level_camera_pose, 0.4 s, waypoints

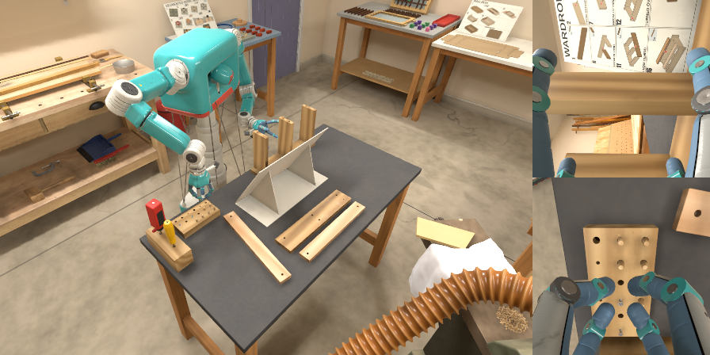R -249 919 966, 1 100 1, 2 1 -100, 20, tips 0 -16 123, 17 0 123, 0 17 123, -17 0 124. L 46 921 1412, 74 -1 -67, -47 71 -53, 126, tips 0 73 123, 72 0 123, 0 -73 123, -73 0 123. Base. Camera 1033, 0 65 76, 100 -1 0
R438730491501600501502501400020t500500500i500500500m500500500r500500500 L511730603574499433453571447126t500500500i500500500m500500500r500500500 B500500500

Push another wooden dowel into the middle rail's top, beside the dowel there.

R438740492501600501502501400020m500499500r499500500 L512730603
